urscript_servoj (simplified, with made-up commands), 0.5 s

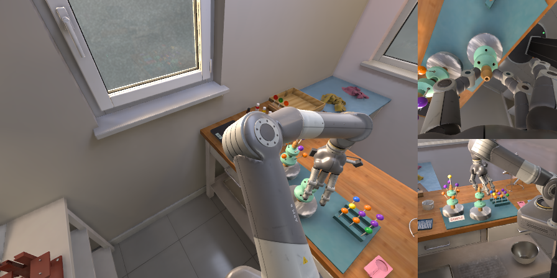R joints -47 56 -79 104 30 90 106, 577 -46 221, -5 0 -100, -100 -1 5, 24, tips 0 -26 176, 30 96 176, 0 21 178, -30 96 176. Torso joints 898. Base. Camera 16 189 871, 66 28 -70, 39 -92 0
servoj([-0.8276, 0.9853, -1.3732, 1.8089, 0.5266, 1.5635, 1.8439])
rq_move(214)
set_thumb([0.000, -0.026, 0.176])
set_index([0.030, 0.096, 0.176])
set_middle([0.000, 0.021, 0.178])
set_ring([-0.030, 0.096, 0.176])
set_torso([0.898])
set_base([0.000, 0.000, 0.0000])

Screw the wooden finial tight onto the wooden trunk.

servoj([-0.8269, 0.9824, -1.3701, 1.8096, 0.5243, 1.5586, 1.8326])
rq_move(200)
set_thumb([0.000, -0.029, 0.176])
set_index([0.030, 0.122, 0.159])
set_middle([0.000, 0.028, 0.178])
set_ring([-0.030, 0.122, 0.159])
